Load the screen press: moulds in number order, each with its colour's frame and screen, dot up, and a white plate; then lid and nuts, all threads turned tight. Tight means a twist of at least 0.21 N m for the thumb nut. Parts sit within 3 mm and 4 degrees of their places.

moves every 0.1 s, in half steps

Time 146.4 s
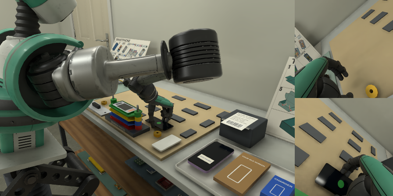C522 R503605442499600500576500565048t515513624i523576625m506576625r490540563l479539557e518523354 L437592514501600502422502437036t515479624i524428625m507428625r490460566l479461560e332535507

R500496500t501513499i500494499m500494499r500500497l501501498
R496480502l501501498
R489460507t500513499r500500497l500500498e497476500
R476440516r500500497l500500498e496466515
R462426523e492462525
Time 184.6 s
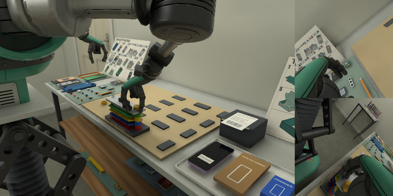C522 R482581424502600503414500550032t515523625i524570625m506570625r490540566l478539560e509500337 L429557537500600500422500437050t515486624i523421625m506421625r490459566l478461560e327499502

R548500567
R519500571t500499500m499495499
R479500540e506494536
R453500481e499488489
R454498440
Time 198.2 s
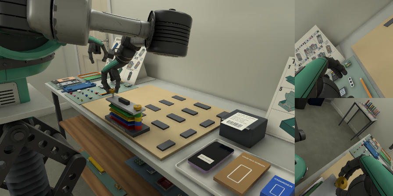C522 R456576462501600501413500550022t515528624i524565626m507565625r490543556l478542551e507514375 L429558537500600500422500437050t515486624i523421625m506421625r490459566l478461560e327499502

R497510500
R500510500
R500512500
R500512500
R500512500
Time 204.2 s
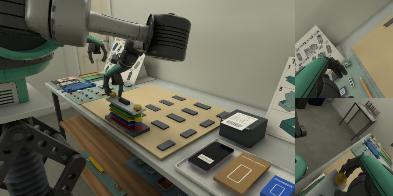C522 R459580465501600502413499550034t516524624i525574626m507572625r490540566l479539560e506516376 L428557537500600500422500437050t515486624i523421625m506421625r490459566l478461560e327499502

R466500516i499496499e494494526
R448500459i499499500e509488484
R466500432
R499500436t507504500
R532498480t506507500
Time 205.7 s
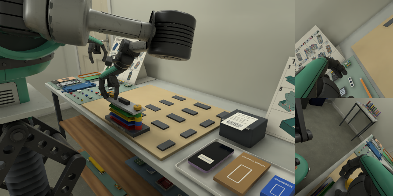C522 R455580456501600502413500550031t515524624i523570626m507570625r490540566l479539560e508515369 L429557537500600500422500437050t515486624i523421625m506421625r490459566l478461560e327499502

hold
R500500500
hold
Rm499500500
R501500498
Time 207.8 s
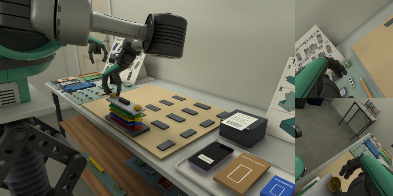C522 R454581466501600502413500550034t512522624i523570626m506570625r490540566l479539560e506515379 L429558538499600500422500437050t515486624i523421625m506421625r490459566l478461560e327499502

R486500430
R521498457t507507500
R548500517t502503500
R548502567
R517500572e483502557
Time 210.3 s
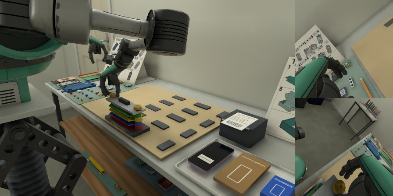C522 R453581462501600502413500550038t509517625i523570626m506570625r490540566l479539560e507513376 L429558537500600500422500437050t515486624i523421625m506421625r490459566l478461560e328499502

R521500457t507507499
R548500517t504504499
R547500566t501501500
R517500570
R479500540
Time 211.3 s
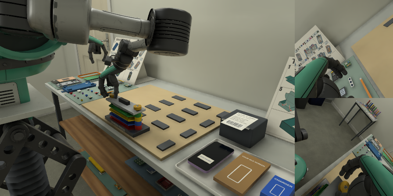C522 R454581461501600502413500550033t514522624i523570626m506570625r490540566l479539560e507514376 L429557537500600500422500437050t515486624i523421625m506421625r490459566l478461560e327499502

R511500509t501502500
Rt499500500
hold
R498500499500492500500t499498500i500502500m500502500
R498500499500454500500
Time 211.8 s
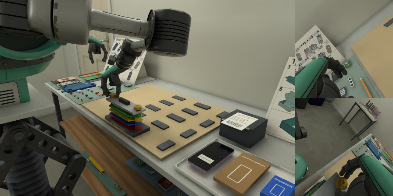C522 R456581462501600502412500548032t515523624i523570626m506570625r490540566l479539560e507514376 L429558537500600500422500437050t515486624i523421625m506421625r490459566l478461560e327499502

R500498500500414500500t500498500
R499498502500394500500e463510581
R499500502499390502500
R498498499499390502500e448492592
R498498499500396500500
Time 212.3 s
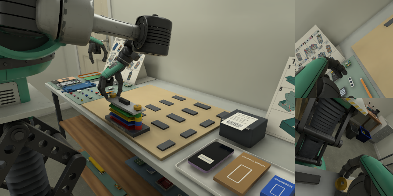C522 R455581462499600502408500461036t515522624i523572626m506572625r490540566l479539560e497516396 L429558537500600500422500437050t515486624i523421625m506421625r490459566l478461560e327499502

R500498500498434499500
R500498500498476499500
hold
hold
R503502500t500503500i500496500m500497500
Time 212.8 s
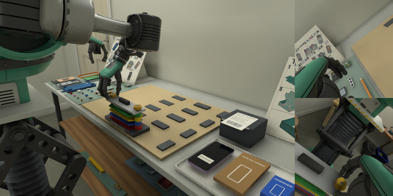C522 R455581462499600502423500436036t515522624i523572626m506572625r490540566l479539560e492515402 L429558537500600500422500437050t515486624i523421625m506421625r490459566l478461560e327499502

R503504500t500506500i500494500m500495500
Ri500494500m500495500
Rt500505500i500494500m500495500
Rt500500499i500494500m500495500
Ri500493500m500495500
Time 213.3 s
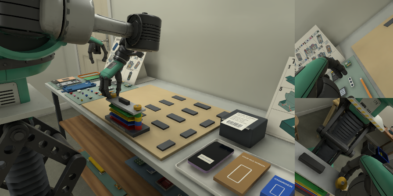C522 R456581462499600502423500436025t515525625i524565626m506565625r490540566l479539560e493515402 L429558537500600500422500437050t515486624i523421625m506421625r490459566l478461560e327499502

Ri500499499m500495500
R500502500500504500500t501508499i500495498m500498499
R502502501500526500500t502521495i499490496m499494496r500500497l500501498
R502502501500552500500t503530490i498485495m499489494l501500497
R501502498500564500500t503527491m499490495r500500497l501500497e535504449
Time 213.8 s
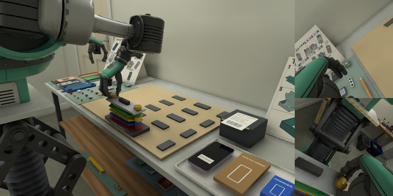C522 R456581463499600501413500451020t513527624i525562625m506562624r490540564l479539558e495517399 L429558537500600500422500437050t515486624i523421625m506421625r490459566l478461560e327499502

R501500498500568500500t506528490i497485495m500489495r500500497l501500497
R500500500500568500500t509531488i496484494m500487494r500500497
R500502500502566501500m500486494r500500497l500500498e531502442
R500500500502550501500t511531488r500500497l500500498
R500500500500534500500t512531488l500500498
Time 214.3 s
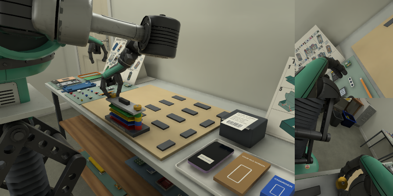C522 R456581462499600502400499505019t510528623i524561625m507563625r490540560l479539554e503517385 L429558537500600500422500437050t515486624i523421625m506421625r490459566l478461560e327499502

R500502500500526500500r500501497l500501498
R500502500500524500500
R501502498500522500500
R501502498500522500500t513531488r499501499l500501499
R501502498500524500500e509492484
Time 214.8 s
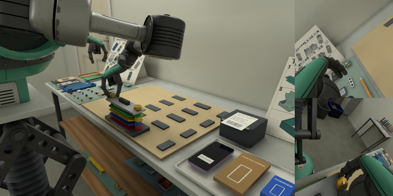C522 R456581462499600502404499526019t510528623i524561625m507563625r490541557l479541552e505517380 L429558537500600500422500437050t515486624i523421625m506421625r490459566l478461560e327499502

R501502498500524500500
R501502498500524500500t514531488i497483494r500502499l500501499
R501502498500524500500
R501502498500522500500t515531487
R501502498500526500500
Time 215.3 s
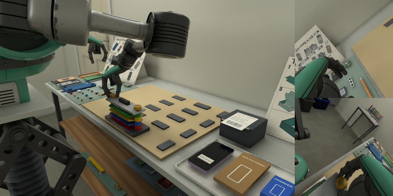C522 R456581463499600502411498546019t511528624i525562625m507563625r490543556l478542550e507515376 L429558537500600500422500437050t515486624i523421625m506421625r490459566l478461560e327499502

R501502498500542500500e510482479
R501504498498554499500t514531488i495482493
R501504498500540500500
hold
R500502497
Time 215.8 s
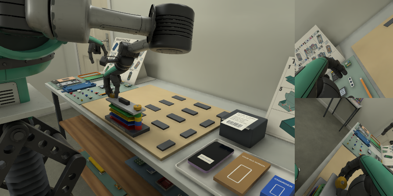C522 R456581463499600502429497570020t514528624i523563626m507562624r490543556l478542550e509512372 L429558537500600500422500437050t515486624i523421625m506421625r490459566l478461560e327499502

hold
hold
R500500500500500500500
hold
hold
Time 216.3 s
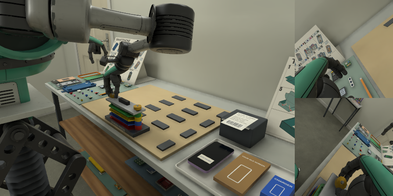C522 R456581463499600502429498570020t516527624i523563626m507561624r490543556l478542550e509512372 L429558537500600500422500437050t515486624i523421625m506421625r490459566l478461560e327499502

hold
R500500500500500500500
hold
hold
hold
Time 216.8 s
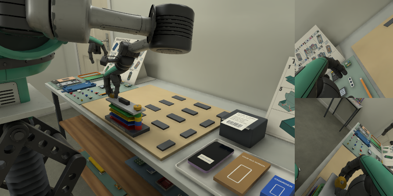C522 R456581463499600502428498570020t517527624i522563626m506561624r490543556l478542550e508512372 L429558537500600500422500437050t515486624i523421625m506421625r490459566l478461560e327499502

R498500499500498500500t507530489i498481493m499490495
R498500496500486500500t503515496i499491497m499495498
R498500496500470500500t499500500i500501500m501500500
R498500496500460500500t500499500m501501500
R497502495500454500500t499498500i500501500m501502500
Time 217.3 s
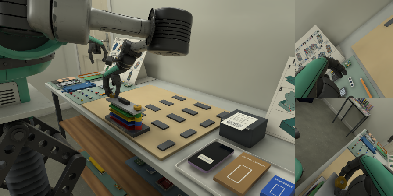C522 R456581463499600502417498555023t518526624i522566626m506562625r490543556l478542550e507514375 L429558537500600500422500437050t515486624i523421625m506421625r490459566l478461560e327499502

R498502496500438500500t499498500i500501500m500502500
R500500494498422499500t499497500i500502500m500502500
R501500498499414502500t498493500i500506499m500507500r500499502l500499501e470506569
R501500498499412502500t497494500i501503498m500508500r500498506l501498505
R501500498500412500500t497496500i502499498m500505500r500499504l500498504
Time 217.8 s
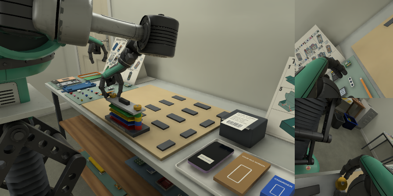C522 R456581462499600501400499491036t517521624i522573626m507570625r490542558l478541552e501517389 L429558537500600500422500437050t515486624i523421625m506421625r490459566l478461560e327499502

R500500500500418500500t497498500r500497504l501499506
R500500500500448500500t497499500i501499500r500498504
Rt498500500l501499504
R500498500t500502500l500500502
Rt501503500r500500502l500500501
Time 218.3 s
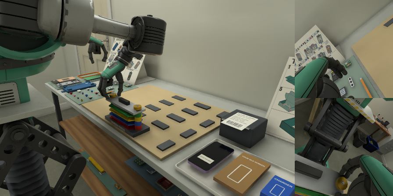C522 R456581462498600500411499454038t514519624i524572625m507572625r490539564l479539559e495517398 L429558537500600500422500437050t515486624i523421625m506421625r490459566l478461560e327499502

Rr500501501
Rr500501501
R499500502r500501501
hold
hold
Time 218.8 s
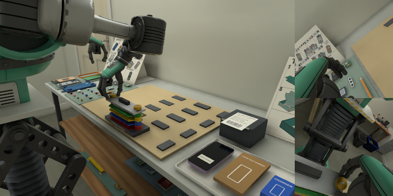C522 R456581463499600501411499454036t515522624i524572625m507572625r490540566l479539559e495517398 L429558537500600500422500437050t515486624i523421625m506421625r490459566l478461560e327499502

hold
hold
hold
hold
hold
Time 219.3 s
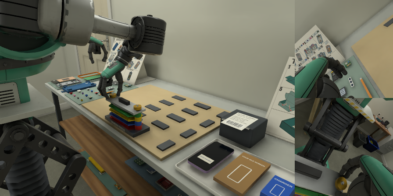C522 R456581463499600501411499454036t515522624i524572625m507572625r490540566l479539559e495517398 L429558537500600500422500437050t515486624i523421625m506421625r490459566l478461560e327499502

hold
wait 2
Rt500503500i500497500m500496500e500492503
R500502500t500504500i500496500
Ri500496500m500496500
Rt500504500i500496500m500495500
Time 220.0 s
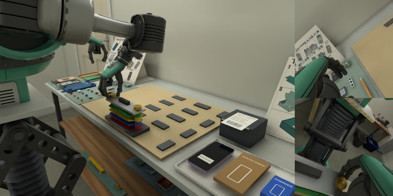C522 R456581463499600501411499454030t515524624i524569625m507568625r490540566l479539559e495516399 L429558537500600500422500437050t515486624i523421625m506421625r490459566l478461560e327499502

Ri500496500
Rt500504500i500496500m500495500
Rt500499500i500496500m500495500
Ri500496500m500501500
Rt501507499i499499500m499497499
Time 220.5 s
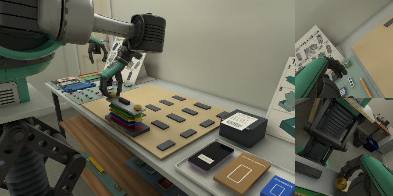C522 R456581463499600501411499454025t515523624i524563625m507563626r490540566l479539559e495516399 L429558537500600500422500437050t515486624i523421625m506421625r490459566l478461560e327499502

R501502498500502500500t502521495i498494498m499492496r500500498l500500498
R501502498499516502500t503532490i498488496m499486494r500500497
R500502500499532502500t504533488i498486495m499485493l501500497
R500502500500542500500i498485495m499484493r500500497
R498502499500542500500t505532488m500483493r500500497l501501498
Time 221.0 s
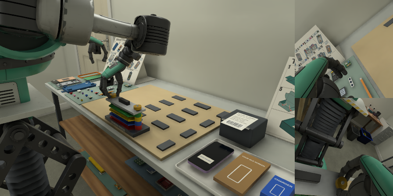C522 R456581463499600501404499472020t512528624i524563625m505563625r490540563l479539556e498517394 L429558537500600500422500437050t515486624i523421625m506421625r490459566l478461560e327499502

R498500499499526502500t507531488r500500497l500500498
R500500500499510502500r500500497l500500498
hold
Rt510531488m499483492r500501497l500501498
hold
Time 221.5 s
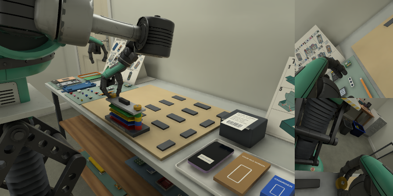C522 R456581462498600500401498483019t511528624i525562625m506563625r491540559l479540553e500517391 L429558537500600500422500437050t515486624i523421625m506421625r490459566l478461560e327499502

hold
Rt511531488r499501499l500501498
R498502499500506500500
R498502499500516500500
R500502500500526500500t512532487i496485494r500501499e513494482
R499502502500530500500
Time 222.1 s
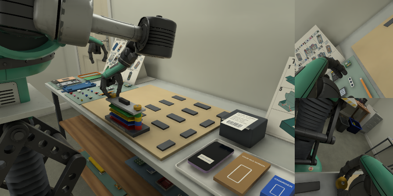C522 R456581462498600500400498493019t511528624i525562625m506563625r490542556l478541551e501517389 L429558537500600500422500437050t515486624i523421625m506421625r490459566l478461560e327499502

R499502502500530500500
R499502502500530500500
R499502502500526500500
R499502502500520500500t513532487r500501500
R500502503500514500500
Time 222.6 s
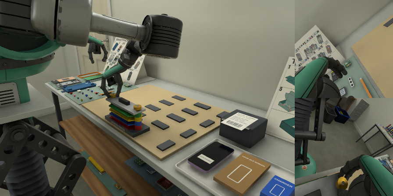C522 R456581462499600501401499515019t511528624i525561625m506563625r490543556l478541551e504516384 L429558537500600500422500437050t515486624i523421625m506421625r490459566l478461560e327499502

R500502503500512500500
R500502503500512500500t514532487m499482492
R500502503500512500500
R500502503500512500500
R500502503500512500500
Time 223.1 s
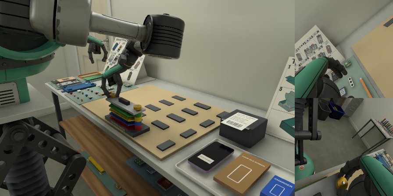C522 R456581462499600501403499524019t512528624i525561625m506563625r490543556l478541551e505516382 L429558537500600500422500437050t515486624i523421625m506421625r490459566l478461560e327499502

R500500500500500500500
Rt515532487i496485494
hold
hold
hold
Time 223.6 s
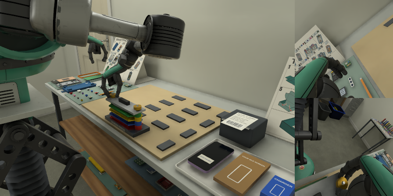C522 R456581462499600501403499523020t515528624i525561625m506563626r490543556l478541551e505516382 L429558537500600500422500437050t515486624i523421625m506421625r490459566l478461560e327499502

R500500503500484500500t511529490i497486495m499484493
R500500503500466500500t505514496i498494498m500492497
R502500501499460502500t499500500i500501500m501500500
R502502501500456500500t497499500m501502500
R500502500500432500500t497498500i500501500m500502500e468496559
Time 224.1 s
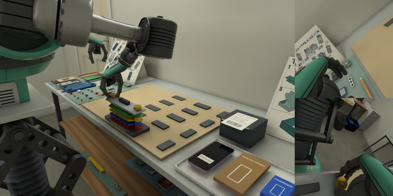C522 R456581463499600500401499488023t518527624i525564625m506565626r490543556l478541551e501518389 L429558537500600500422500437050t515486624i523421625m506421625r490459566l478461560e327499502

R500502500500414500500t497498500i500501500m500502500
R499502502499438502500t497495500i500503500m500503500
R499502502499474502500t497493500i499508500m500507500r500498503l500499503
Rt497494500i499507500r500499503
Rt497495500i499504500m500503500r500498506l501498506
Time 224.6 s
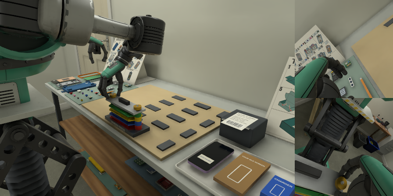C522 R456581463498600499412498453036t515521624i524571625m506572626r490542559l478540553e495517399 L429558537500600500422500437050t515486624i523421625m506421625r490459566l478461560e327499502

Rt498503500i499496500m501495499r500498508l501499507
Rt500506500
R502502501t501506500i500495500m500494500r500500503
Rt501501500i500495500m500495500
Ri500495500m500495500
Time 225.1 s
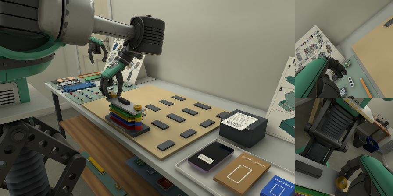C522 R456581463498600499411498454028t515522625i524566626m507565625r490540566l479539560e495517399 L429558537500600500422500437050t515486624i523421625m506421625r490459566l478461560e327499502

Rt501502500i500499500m500499500
Rt501515497i499495498m499496498r500500499l500500499
Rt503528492i498490496m499490495r500500497l500500497
Rt504535487i498485494m499486493
Rt504534488i498485495r500500497l501500497
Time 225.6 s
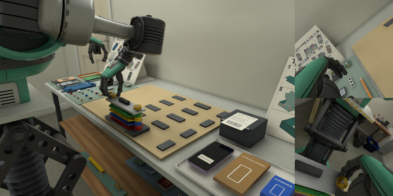C522 R456582463499600499411499453026t514524624i524565625m506564625r490540563l479540557e495517399 L429558537500600500422500437050t515486624i523421625m506421625r490459566l478461560e327499502

Rt504534488i498484495m500485494r500500497
Rr500500497l501501498
Rt504535487r500500497l500500498
hold
R501500498500504500500r500501497l500500498
R501500498500518500500
